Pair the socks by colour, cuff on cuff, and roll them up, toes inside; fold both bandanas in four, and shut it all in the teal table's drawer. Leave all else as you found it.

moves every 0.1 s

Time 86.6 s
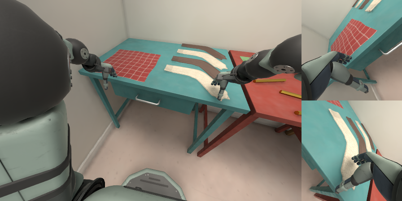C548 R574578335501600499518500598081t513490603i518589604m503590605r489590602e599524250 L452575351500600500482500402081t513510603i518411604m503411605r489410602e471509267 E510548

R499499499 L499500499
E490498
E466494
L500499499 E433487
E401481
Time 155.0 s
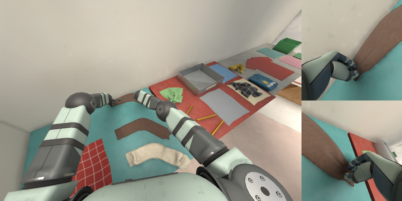C552 R498673379500600501546499589013t513524605i518548606m503551605r489549602e517591306 L420672376500600501547500412006t513471604i517453605m504451605r490455602e438574302 E492552

Rt500506500i500493499m500495500r500495500 Lt499496500i500505500m500504500
Rt500506500i500494499m500495500r500495500 Lt500495500i500505500m500504500r500505500
Rt500507499i500494498m500495500r500495500 Lt500494500i500506499m500505500
Rt500508499m500495500r500495500 Lt500493500i500507498m500505500
R502501498t500503499m500495500r500495500 Lm500505500
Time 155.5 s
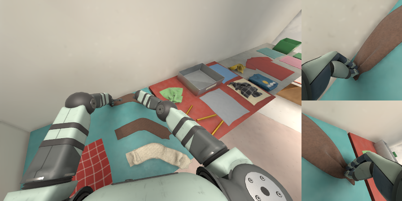C552 R497673379499600501546500589002t513529605i518542605m503544606r489542602e517591306 L420672376500600501547500412000t513469606i518457606m504455606r490461603e438574302 E492552

Rm500494500 Lt500497498i500503499m500506499
R502502498t500509497i499498499m500498498 Lt500489497i499505498m500503498
Rt502526490i498489495m501495496 Lt502472489i498514494m500507496
Rt505539479i498481490m501491494 L501503497t505458477i497521488m501510493
Rt507543473i498476486m501488493 Lt507454470i497525485m501513492
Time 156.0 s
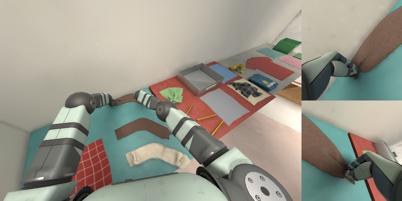C552 R497673379499600501546500589000t512530605i516543605m504542605r489538602e517592306 L420672376501600500547500412000t510461604i517462604m503460604r490462602e438574302 E492552

Rt507542473 Lt509462473
Lt508465475
hold
hold
R503497497t506542473 L501497498
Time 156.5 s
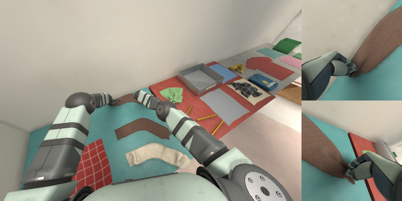C552 R498673379500600501546500589000t513531605i518543605m504543605r489538602e517592306 L420672375501600500547500412000t511457603i518463604m504459604r490462602e438574302 E492552

R503492496 L502492497
R503488496i497475486 L502488497i497521487
R502486495m501487492 L502486496t507467476
R503486495 L502486495
R503487495 L502487495
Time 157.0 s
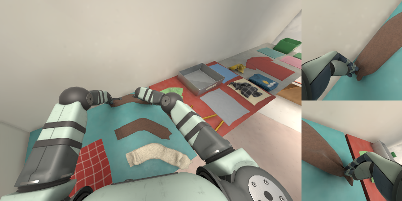C552 R498667377499600501546500589000t513531605i518543606m503542605r489538602e522583309 L421666374501600500547500411000t512456602i518462604m504459604r490462602e438567301 E492552

R504486493 L503485494
R505483490 L504483491t501507502i500497501m500499501r500496500
R505482488 L504482488
R505482488 L505482488
R505482488 L505482488t503489495i498507497m500503498
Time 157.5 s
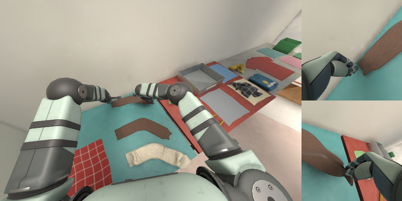C552 R500658372499600501546499589000t513531605i518543606m503542605r489538602e528572312 L423657369501600500546500411000t511459603i518460605m504459605r490458602e439556299 E492552

R505484489 L504484489t502490495i499506498m500503499
R504490494 L503490493t501495497i500503499m499501500
Lt500502499i502500500m499499501
R500499499 Lt499506500i502497501m499498501
Lt499505500
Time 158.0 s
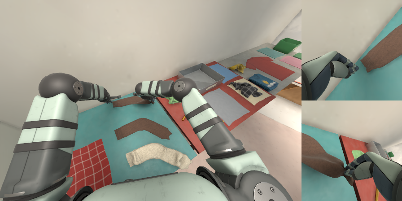C552 R501655370499600501546500589000t513531605i518543606m503542605r489538602e531568313 L424654367501600500546500411000t511460602i519461605m502460605r490458602e439551298 E492552

L500499499t499502500i501497501m500499501
Lt499501500i501498501
hold
R500500499 L500499499
Lt498501500i501497501
Lt498502500
